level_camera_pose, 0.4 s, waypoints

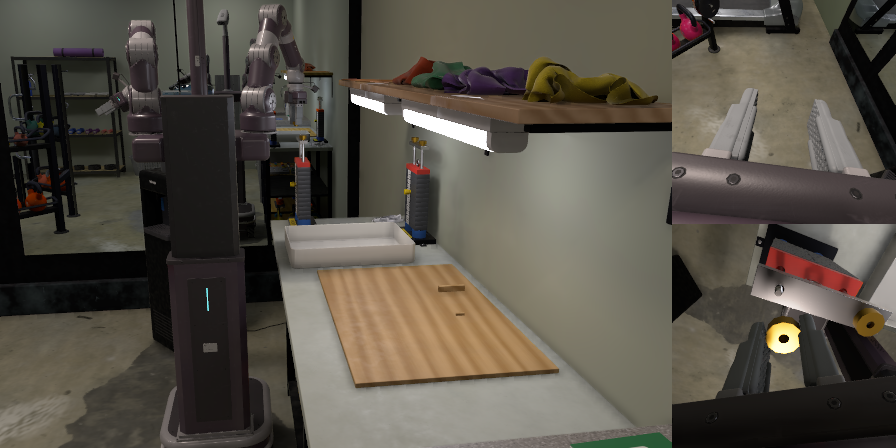R -163 227 2440, 0 100 -2, 62 -1 -79, 29. L -932 185 2401, -87 48 10, 13 2 99, 46. Base. Camera 662, 0 26 97, 100 0 0
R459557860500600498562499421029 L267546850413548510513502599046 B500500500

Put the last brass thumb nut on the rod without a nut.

R461557861500600499562499421001
